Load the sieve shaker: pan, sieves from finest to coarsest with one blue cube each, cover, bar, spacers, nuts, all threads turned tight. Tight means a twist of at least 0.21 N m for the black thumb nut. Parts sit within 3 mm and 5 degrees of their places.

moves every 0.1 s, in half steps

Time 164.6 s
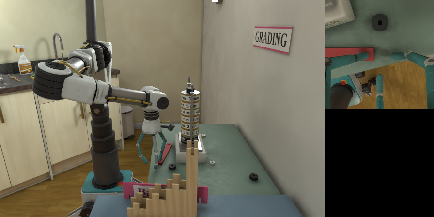C519 R489639472500600499427500431055t500466699i529517699m471517700e418538427

R476498494
Rt500502500
R494498499
hold
hold
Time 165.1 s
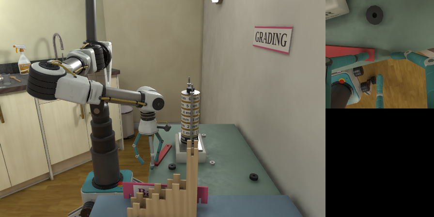C519 R486639471500600499427500431054t500467699i529517699m471517700e414538427

hold
Rt500501501
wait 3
R498488500t500499500
R499476502500502500500
R500466508500508500500t500499499
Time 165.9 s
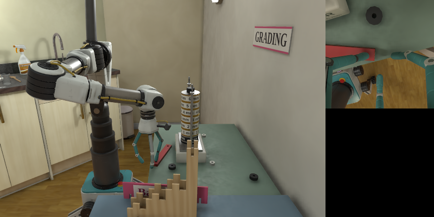C519 R486637471500600499427500432054t500467700i529517699m471517700e413538427

R504466516500518500500
R508474525500530500500
R514484532500540500500
R515492537500546500500
R516496539500548500500
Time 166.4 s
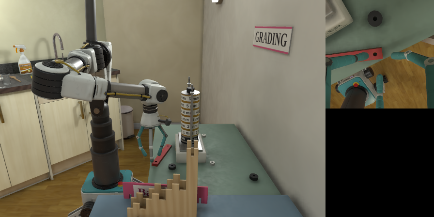C519 R489633476500600500412500452054t500467699i529517699m471517700e418537427

R516498539500548500500
R515498537500548500500
R515498537500548500500
R516498539500548500500
R516498539500550500500
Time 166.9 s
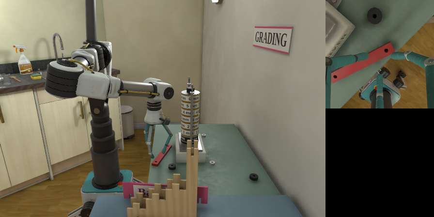C519 R492633484499600499401499485054t500467699i529517699m471517700e428537427

R516498539500550500500
R516498539500550500500
R516498539500548500500
R515498537500548500500
R515500535500546500500e540492505
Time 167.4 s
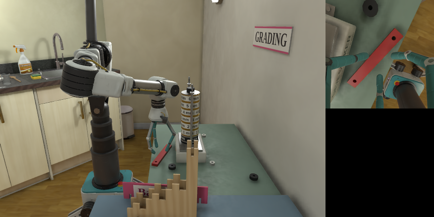C519 R496633492499600500402499521054t500467699i529517699m471517700e438537428

R513500530500538500500
R510498522500528498500
hold
R499498506
hold
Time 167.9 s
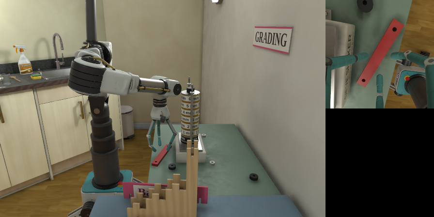C519 R498633495500600500407500536054t500467699i529517699m471517700e444535430

hold
hold
R498504500
R498512499
R498524499
R498534500502500500500
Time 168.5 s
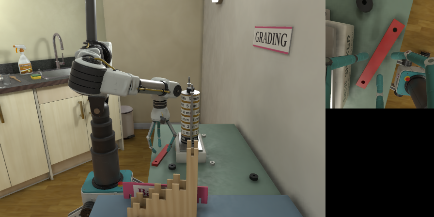C519 R498635495500600500407500536054t500467699i529517699m471517700e444536430

R499534502
R499526502
R499514502
hold
hold
